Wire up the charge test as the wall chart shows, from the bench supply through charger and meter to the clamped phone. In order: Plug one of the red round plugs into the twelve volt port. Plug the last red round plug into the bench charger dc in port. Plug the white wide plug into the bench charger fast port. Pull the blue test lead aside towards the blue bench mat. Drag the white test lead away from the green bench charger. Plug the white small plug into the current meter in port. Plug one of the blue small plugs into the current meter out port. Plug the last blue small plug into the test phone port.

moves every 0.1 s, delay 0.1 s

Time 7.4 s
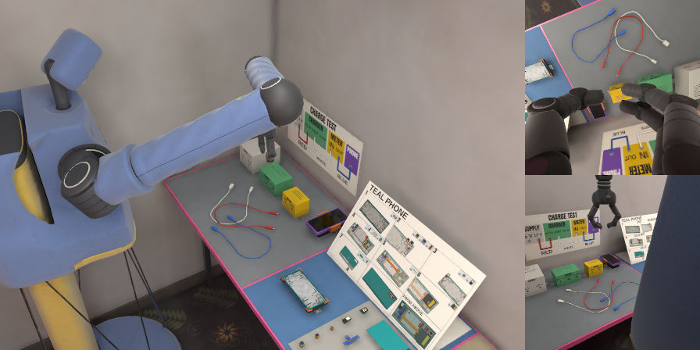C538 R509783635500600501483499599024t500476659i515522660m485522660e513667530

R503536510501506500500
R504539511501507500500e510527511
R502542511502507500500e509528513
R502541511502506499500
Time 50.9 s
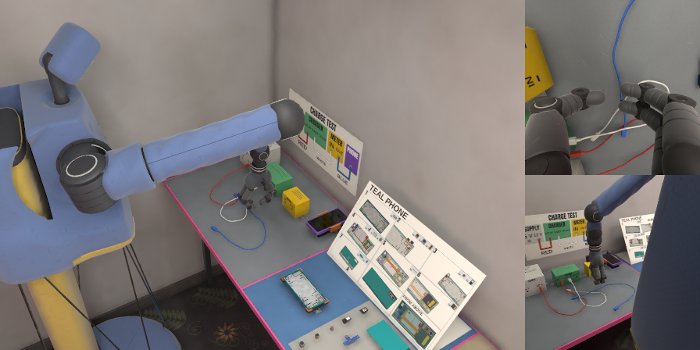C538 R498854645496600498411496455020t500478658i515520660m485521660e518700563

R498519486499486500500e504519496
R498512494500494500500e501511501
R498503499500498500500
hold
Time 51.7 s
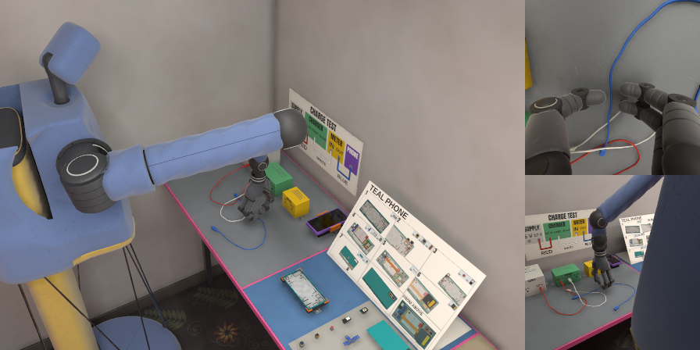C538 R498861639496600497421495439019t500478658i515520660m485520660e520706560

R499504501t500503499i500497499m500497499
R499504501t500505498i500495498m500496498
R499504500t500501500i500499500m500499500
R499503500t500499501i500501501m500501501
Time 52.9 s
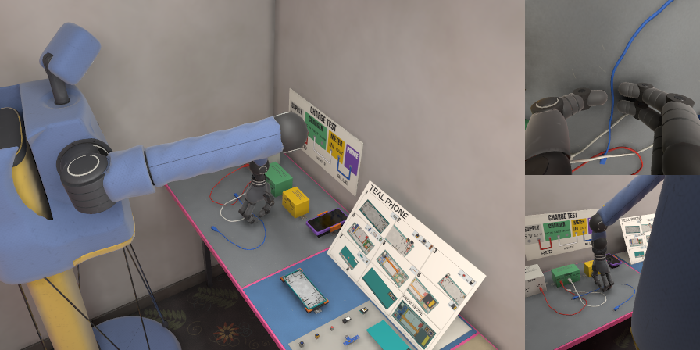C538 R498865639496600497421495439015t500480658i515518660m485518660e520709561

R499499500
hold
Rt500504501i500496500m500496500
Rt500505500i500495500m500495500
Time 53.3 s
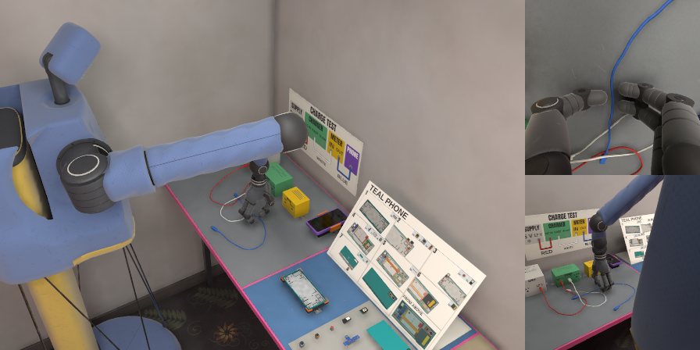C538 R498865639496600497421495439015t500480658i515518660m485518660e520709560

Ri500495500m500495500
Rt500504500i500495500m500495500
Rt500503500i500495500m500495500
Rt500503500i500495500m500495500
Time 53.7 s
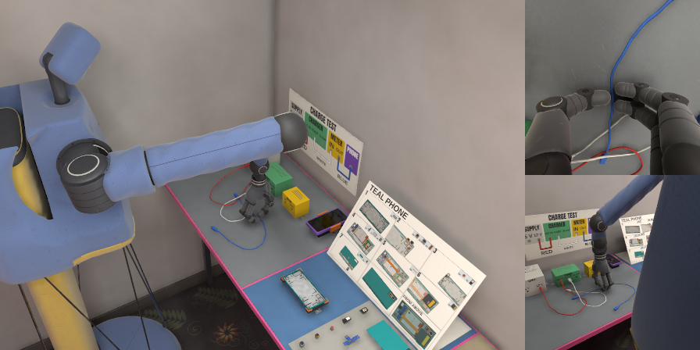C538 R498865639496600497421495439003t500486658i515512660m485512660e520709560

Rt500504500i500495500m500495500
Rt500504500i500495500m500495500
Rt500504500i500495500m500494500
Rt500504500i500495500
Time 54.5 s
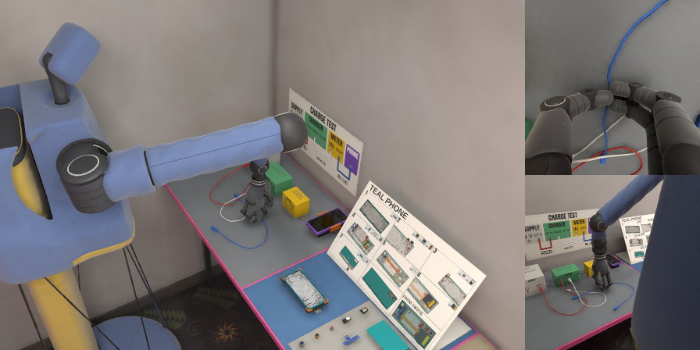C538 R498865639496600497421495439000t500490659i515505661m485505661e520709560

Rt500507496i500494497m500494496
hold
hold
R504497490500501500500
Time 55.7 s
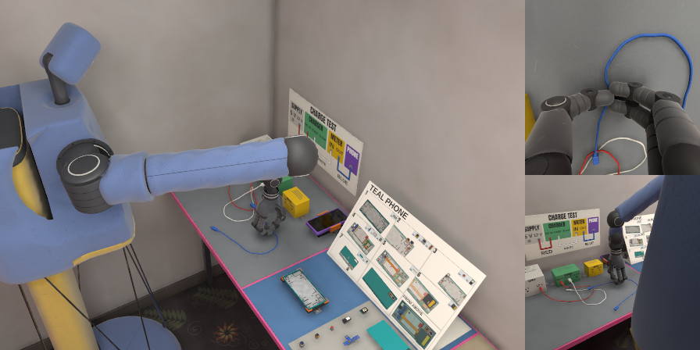C538 R511864616496600497416495446000t500491659i515504660m485505661e526712535

R515499466500506500500
R514498467500507500500
R513499467500507500500e500510459
R513499467499507500500e499518456
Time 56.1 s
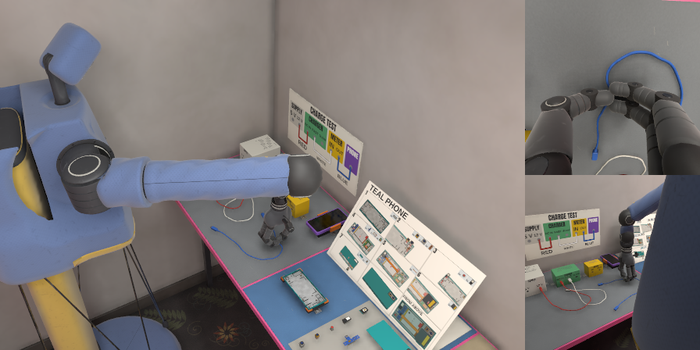C538 R518864601495600498411495454000t500491659i515504660m485505661e527715518

R513499466499507500500e498513458
R512499470500507500500e497504468
R510498477500505499500
R504500487499503499500
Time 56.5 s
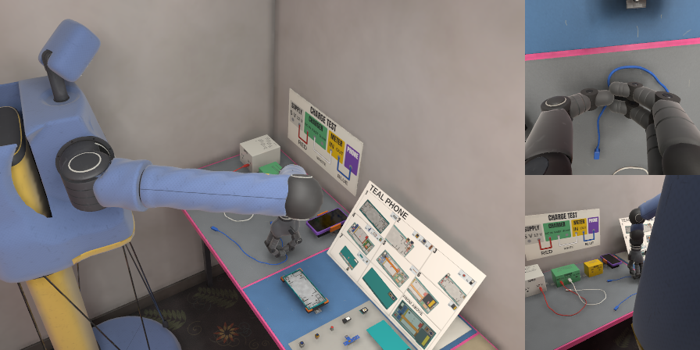C538 R524864588495600498407494464000t500491659i515504660m485505661e526719500

hold
hold
hold
hold
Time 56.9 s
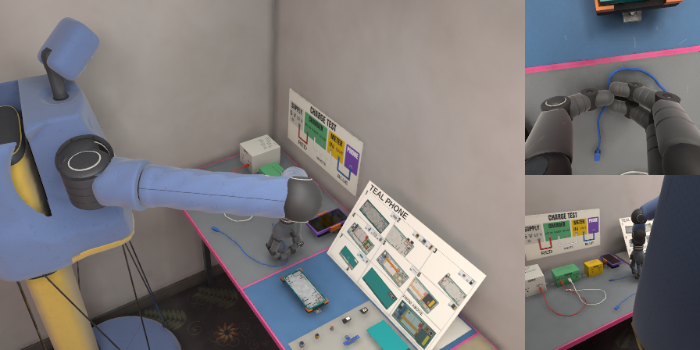C538 R524864586495600498406495465000t500491659i515504660m485505661e526718498

hold
R499498500
R499498500
R499498500
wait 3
Rt500504497i500497498m500497498
Rt500496499i500506499m500506499
Rt500488500i500515500m500515500
Rt500485501i500517500m500517500
Ri500513501
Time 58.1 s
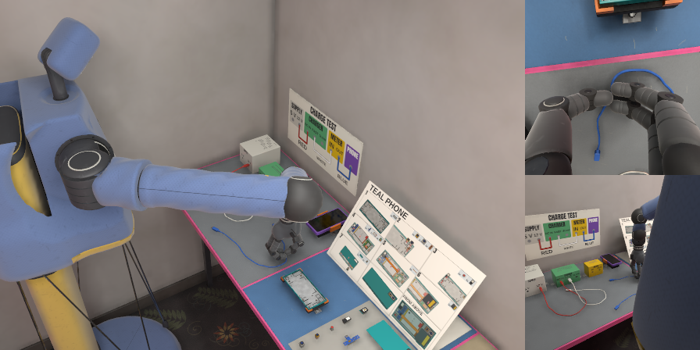C538 R525864586495600498406495465000t500487658i515510660m485510660e526718498

Rt500495500
hold
Ri500501500
hold
hold
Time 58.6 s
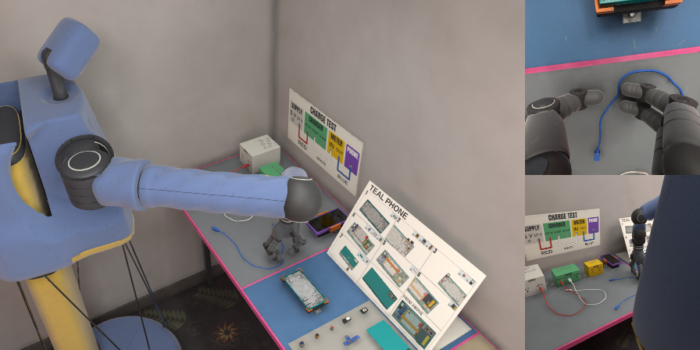C538 R525864586495600498406495465024t500476659i515522660m485522660e526718498

R499496500
R499491500
R499487500
R499485501
R498488501
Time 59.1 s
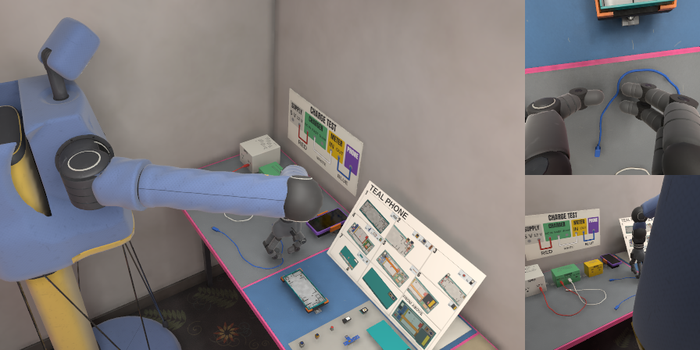C538 R525861585495600498406495465024t500476659i515523660m485522660e525717497

hold
hold
R499497501t500502500i500499500m500499500
R497487506t500502499i500498499
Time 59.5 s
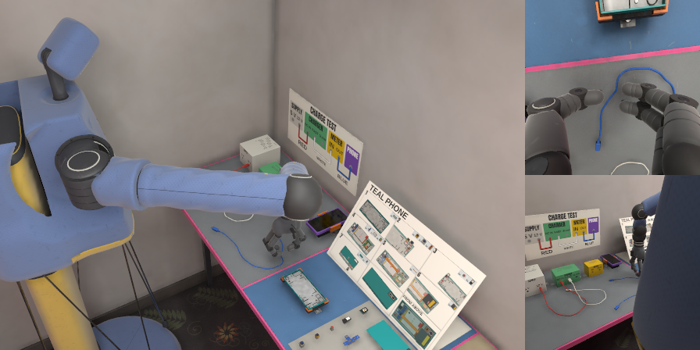C538 R524858586495600498406495465024t500476659i515523660m485522660e525715496

R494478514500501500500t500504499i500497499m500497499
R487480530500503500500t500501500i500499500m500499500e503493522
R480488547500505500500t500503499i500498499m500498499e505499540
R476494556500506500500t500499500i500500501m500500501e505505550
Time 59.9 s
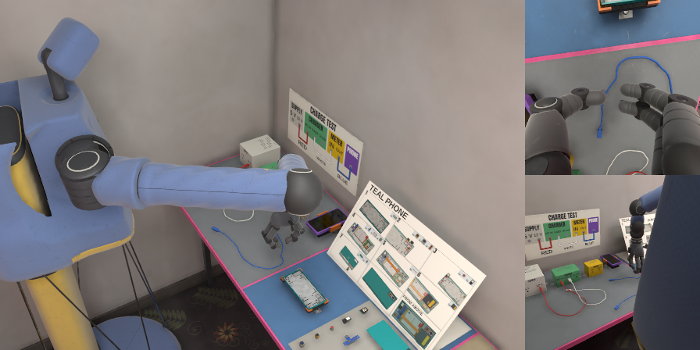C538 R522852592495600498406495467019t500479658i515520660m485520660e526712500

R476496558500506500500e503508552
R475498558500506500500e501504555
R475500557500506500500e498510553
R475500557500507499500e496515551
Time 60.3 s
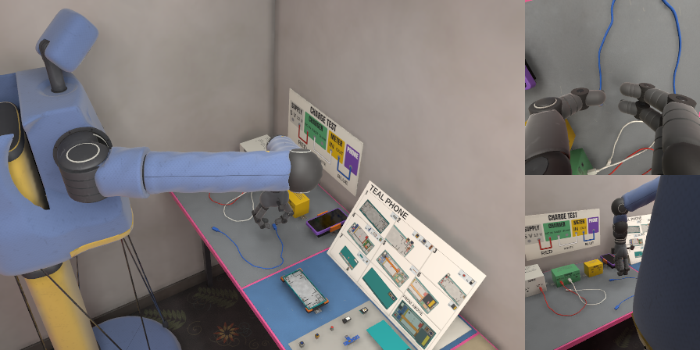C538 R512850616495600498403494476020t500478658i515520661m485520661e527713524

R476499558501507499500e494513551
R476502557501506500500m500500499e491512553
R477506554500505500500
R479513547500505499500
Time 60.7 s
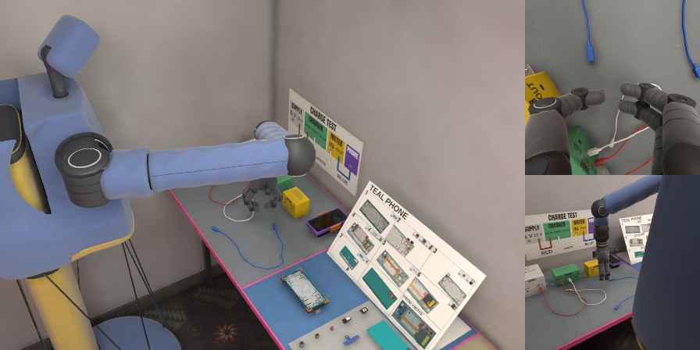C538 R502851641494600499401494485020t500478658i515521661m485520660e524718547

R483516538501504499500
R489516525501503499500
R492518514501502500500
R496511507
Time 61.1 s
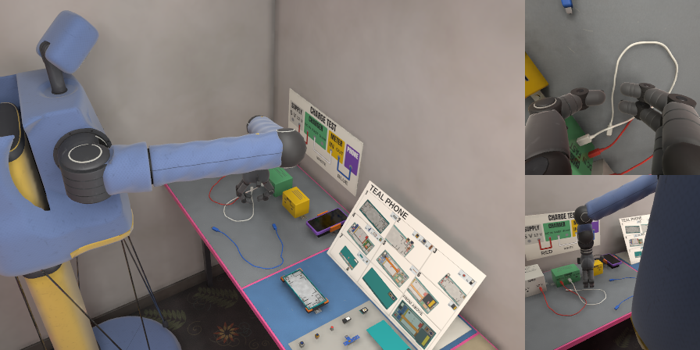C538 R495858657495600499401495492020t500478658i515521661m485520660e519725563

hold
hold
hold
R499500500t500501500i500498499
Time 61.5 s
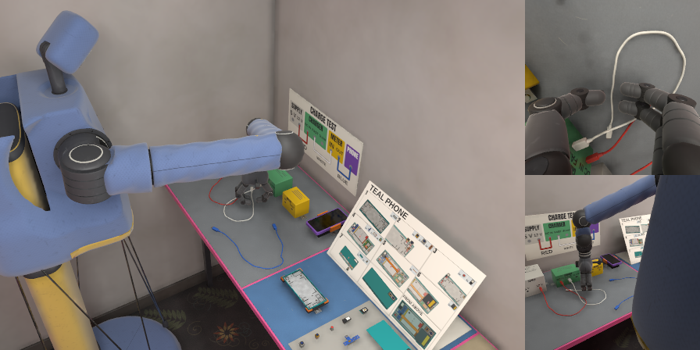C538 R494861659494600499400494492020t500478658i515521661m485520660e519728564

R499502500t500503499i500497498m500498499
R499503500t500501500i500499499m500499500
R499503501t500502499i500498499m500498499
R499503501t500504499i500496499m500496499
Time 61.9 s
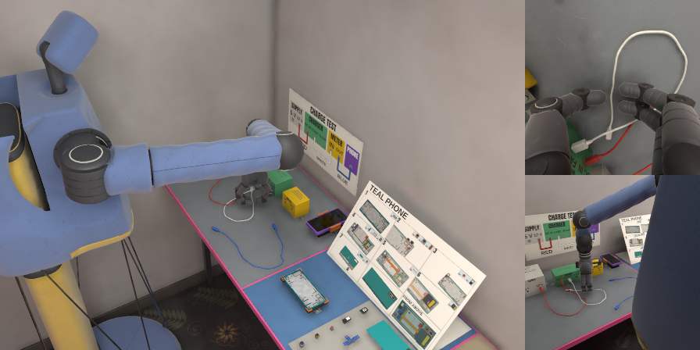C538 R494862659494600500400494492017t500480658i515519659m485519659e519729564

R498503500t500499501i500501501m500501501
R498503500t500501500i500499500m500499500
R499503500t500498501i500502501m500501501
R499503501
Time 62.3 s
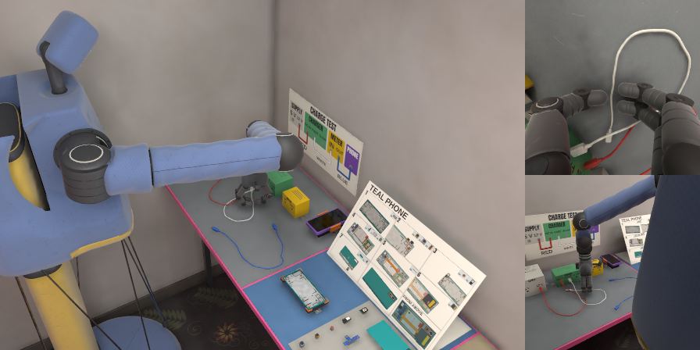C538 R494863659494600500400494492015t500481658i515517659m485518659e518730565

R499503501t500499501
R499503500
R499503500
R499502500
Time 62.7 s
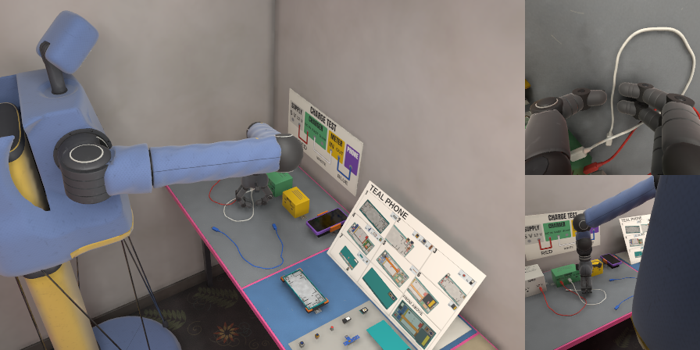C538 R494865659495600500400494492016t500480658i515518660m485518660e518731565

R498498500
R498498500
hold
hold
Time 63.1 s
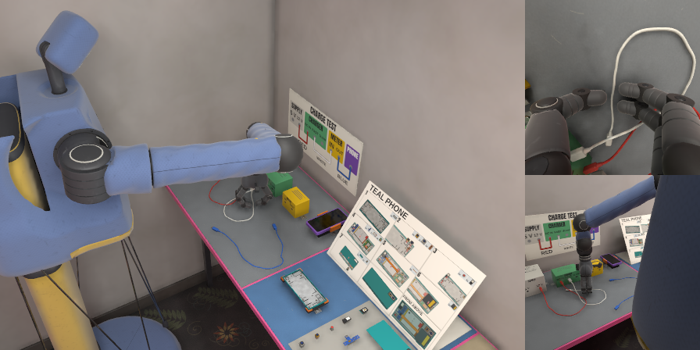C538 R494865659495600500400495492016t500480659i515518660m485518660e518731565

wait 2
Rt500505500i500495500m500495500
hold
Rt500505500i500495500m500495500
Rt500504500i500495500m500495500
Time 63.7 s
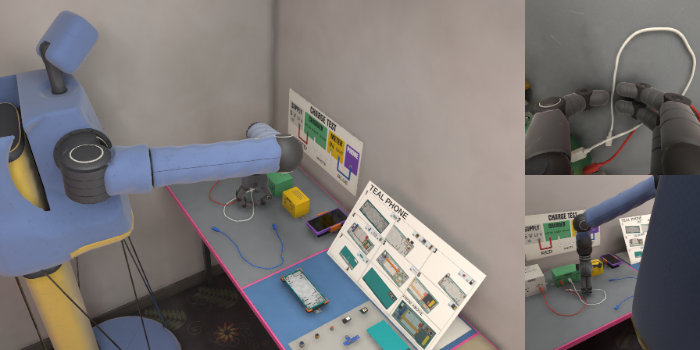C538 R494865659495600500400495492008t500484658i515514660m485514660e518731565

Rt500503500i500495500m500495500
Rt500503500i500495500m500495500
Rt500504500i500496500m500496500
Rt500504500i500495500m500495500
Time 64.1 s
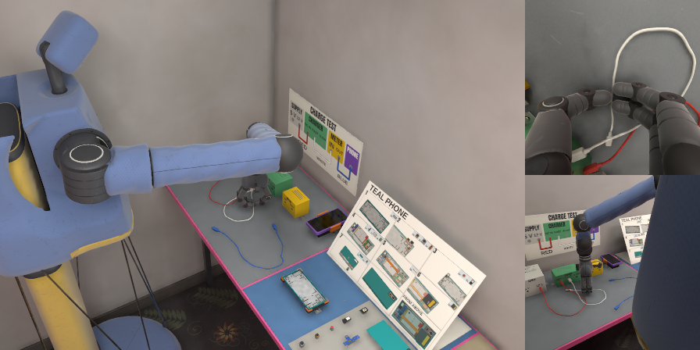C538 R494865659495600500400495492000t500488659i515509660m485509660e518731565

Rt500504500i500495500m500495500
Rt500505500i500495500m500495500
Rt500501499i500499499m500499499
Rt500504497i500496498m500496498
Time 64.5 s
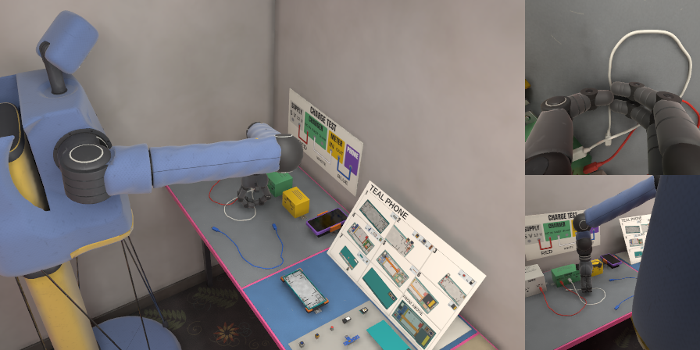C538 R494865659495600500400495492000t500490660i515506661m485506661e518731565

Rt500507495i500494496m500494496
R499499495500501500500
R499497485500503500500i500494497m500494497
R499495475500504500500
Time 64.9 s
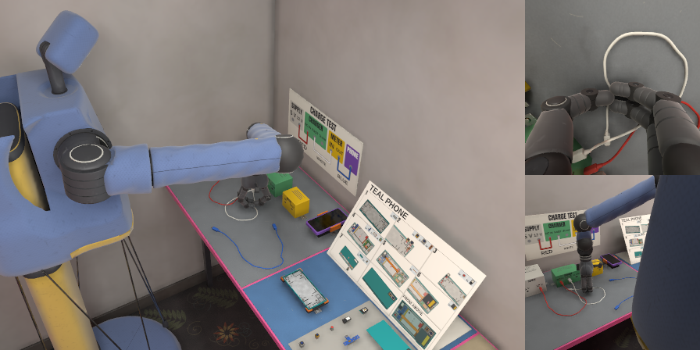C538 R494865658495600500400495493000t500491659i515505660m485505660e518731564

R498496469500505500500
R498498466500506500500
R498499465499506500500
R498498468499506500500e506499472
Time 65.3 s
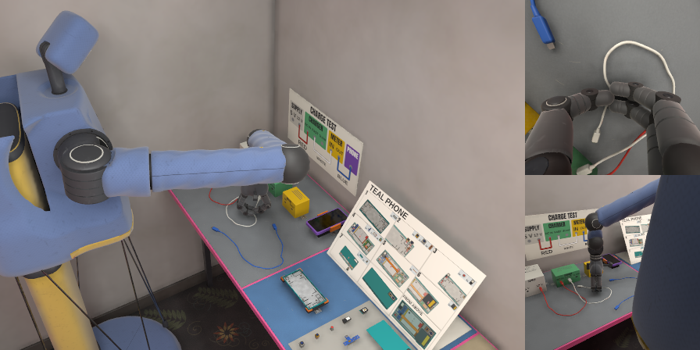C538 R494864644495600501400495501000t500491659i515505660m485505660e522731552

R498498473500505500500e505498475
R498499480500503500500
R499499490
hold
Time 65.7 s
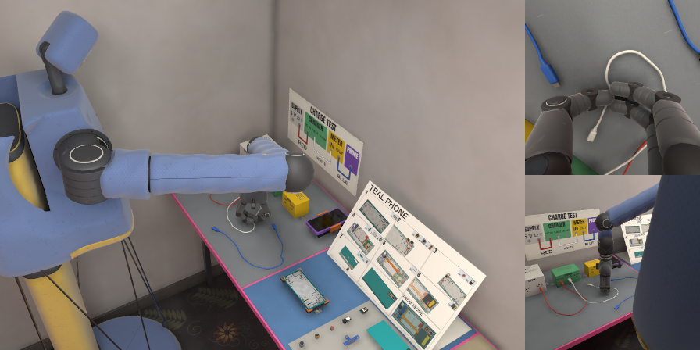C538 R494864633495600501400495507000t500491659i515505660m485505660e525730541

R499499501499500500500
hold
hold
Rt500505496i500497497m500497497
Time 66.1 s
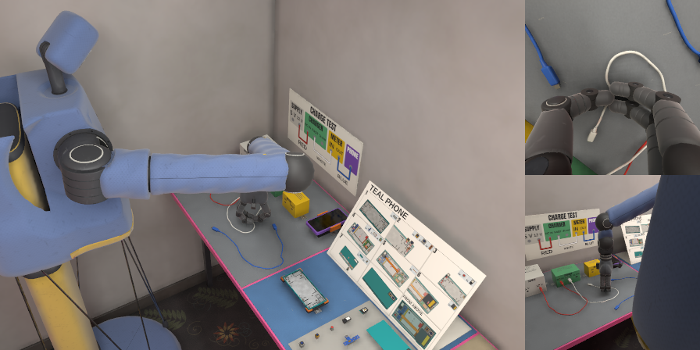C538 R494864633495600500400495508000t500491659i515505660m485505660e525730540

Rt500497498i500505499m500505499
Rt500488500i500514500m500514500
Rt500485501i500517500m500517500
Rt500488501i500513501
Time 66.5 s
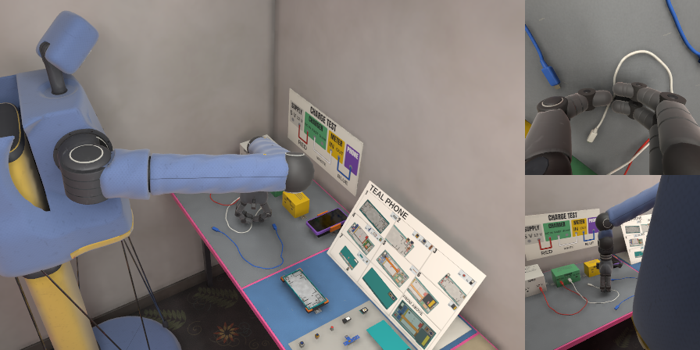C538 R494864633495600500400495507006t500484658i515513660m485513660e525730540

Rm500507500
hold
hold
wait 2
R499496501
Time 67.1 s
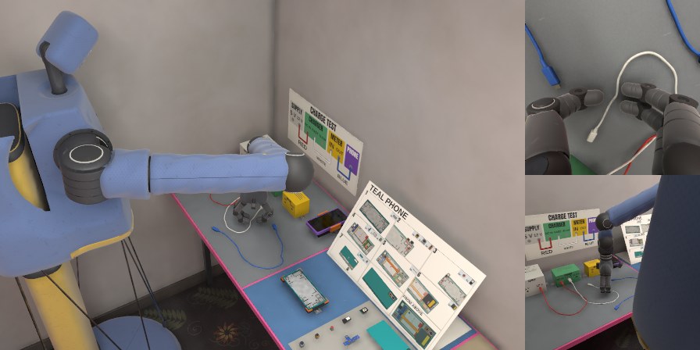C538 R494864633495600500400495507024t500476659i515522660m485523660e525730541

R499492500
R499488500
R499486500
R499488501
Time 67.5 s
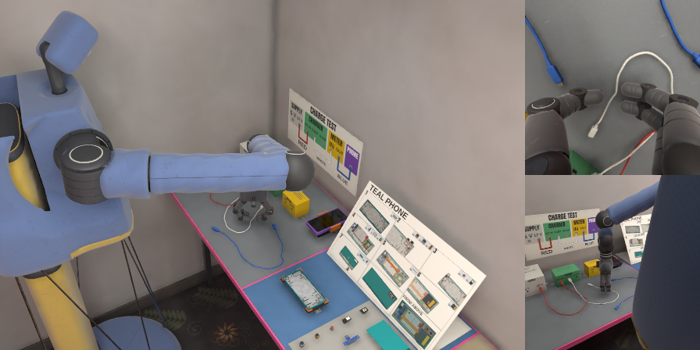C538 R494861633495600500400495507024t500476659i515522660m485523660e525729540

R498493501
hold
hold
hold
R501486504500502500500
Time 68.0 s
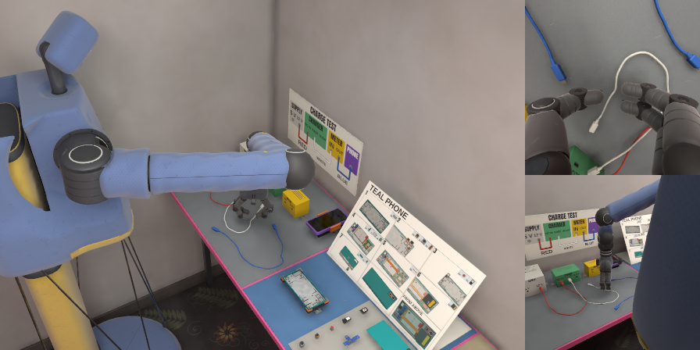C538 R494858633495600500400495507024t500476659i515522660m485523660e525727540

R504475511500505500500
R512478527500511500500
R518492541500517500500
R518507543500517500500e492510534
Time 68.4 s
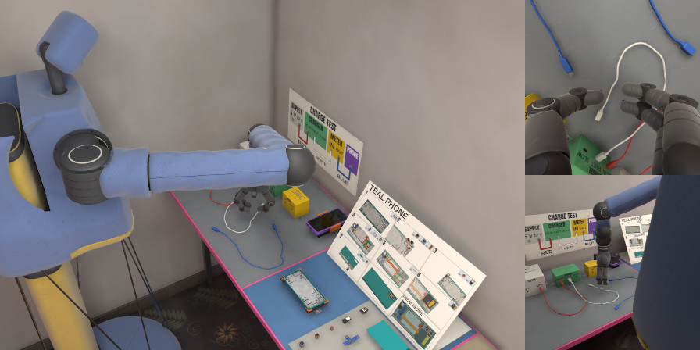C538 R497852639495600501401495516024t500476659i515522660m485523660e525724542

R514519535499513499500e492515530
R508523522500508499500e493519521
R504523511501504499500e496519511
R503510505501502499500e498509504
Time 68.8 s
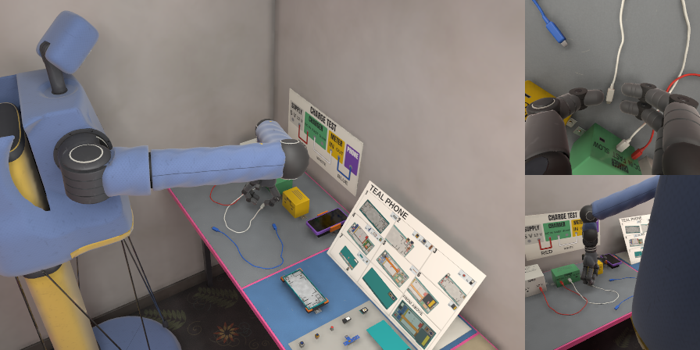C538 R503858653494600501406494535024t500476659i515522660m485523660e522730554

R498506500
hold
hold
hold
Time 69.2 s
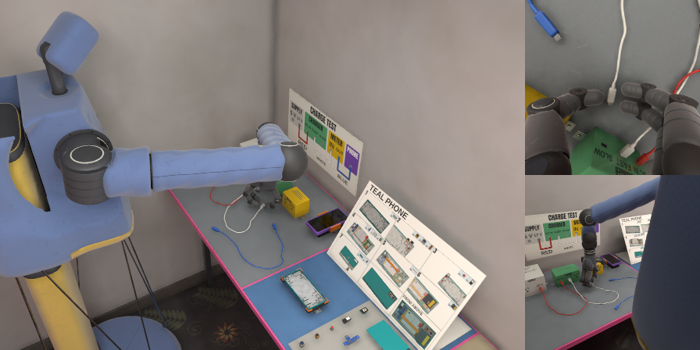C538 R504861655495600502407494536024t500476659i515522660m485523660e521732556

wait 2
R500499500
hold
R499499500
hold
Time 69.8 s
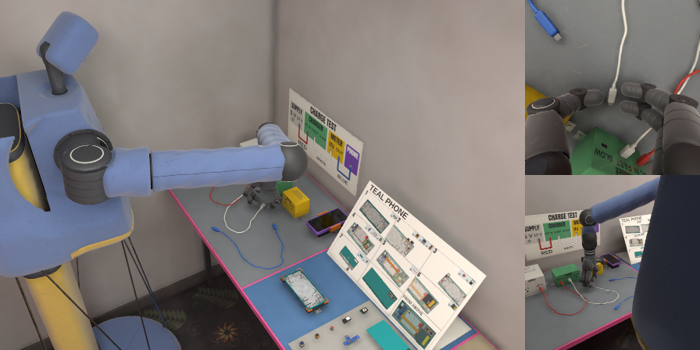C538 R504862655495600502407495536024t500476659i515522660m485523660e521732555

hold
R499500500
R498502500
R498503499
R498503499
R498503500
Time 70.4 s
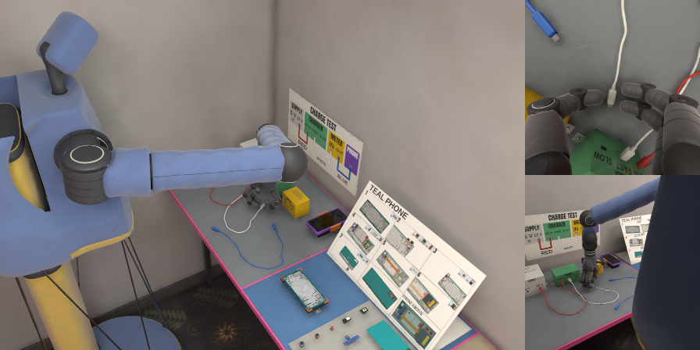C538 R504863654495600502407495536024t500476659i515522660m485523660e521733555

R498503501
R499502501
R499502500
R499503500
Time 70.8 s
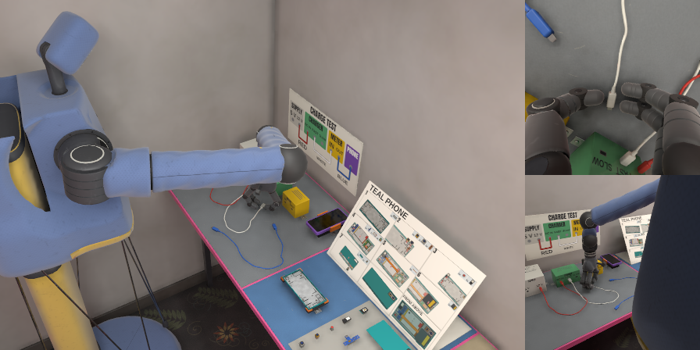C538 R503864654495600502407495536024t500476659i515522660m485523660e521734556

R499503500
R499499500
R498498501t500500501
hold
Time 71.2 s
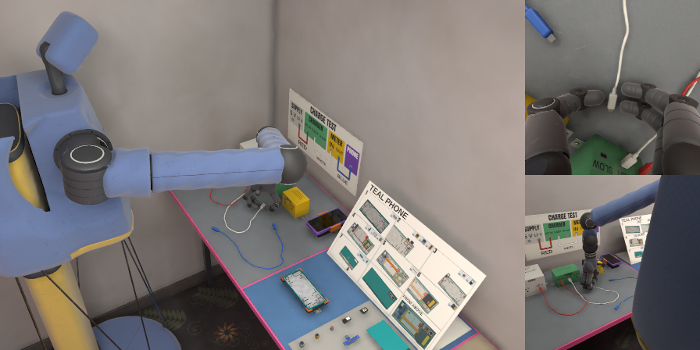C538 R504865654495600502407495536024t500476658i515522660m485523660e521735555

hold
R499499500
hold
Rt500502500i500498500m500499500
Rt500505500i500495500m500495500
Ri500495500
Rt500504500i500495500m500495500
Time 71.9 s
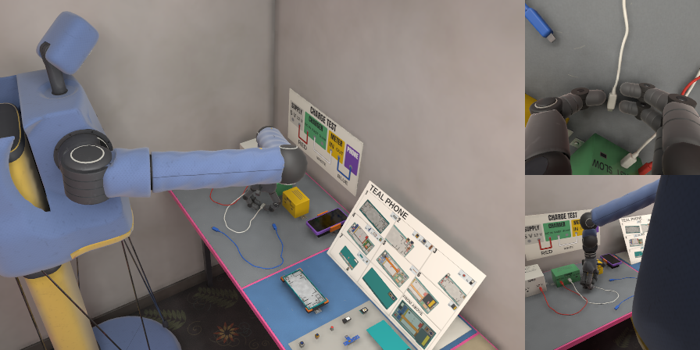C538 R503865654495600502407495536018t500479659i515519660m485520660e521735555

Rt500503500i500495500m500495500
Rt500503500i500495500m500495500
Rt500503500i500495500m500495500
Rt500504500i500495500m500495500
